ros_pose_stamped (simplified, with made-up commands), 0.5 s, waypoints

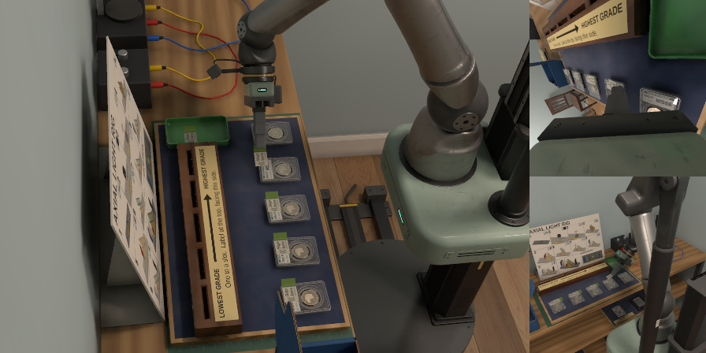R 419 -26 885, 1 67 -74, -1 -74 -67, 0. Camera 642 1015 2043, -15 -63 -76, -99 14 7
pose: {position: {x: 0.4189, y: -0.0258, z: 0.8854}, orientation: {x: -0.934, y: 0.008, z: -0.004, w: 0.358}}
gripper: {position: 0.0000}

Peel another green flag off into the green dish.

pose: {position: {x: 0.4326, y: -0.0300, z: 0.8975}, orientation: {x: -0.934, y: 0.008, z: -0.004, w: 0.358}}
